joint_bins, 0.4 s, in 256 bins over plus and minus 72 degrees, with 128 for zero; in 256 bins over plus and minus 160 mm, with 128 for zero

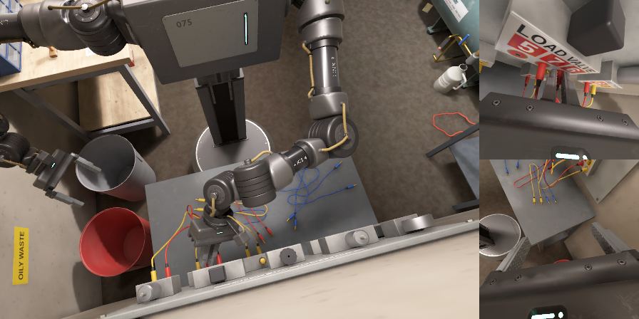R joints 81 106 -105 120 -31 21 26, 344 -462 290, 44 59 -68, 90 -29 34, 110. L joints 68 -2 -67 83 -54 -56 148, 631 -147 339, 66 -42 -63, 1 -83 56, 10. Torso joints 915. Base. Camera 649 -34 1078, -33 4 -94, 22 97 -4

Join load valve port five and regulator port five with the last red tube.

128 127 128 128 128 128 128 255 127 129 132 133 119 126 134 58 128 128 128 128
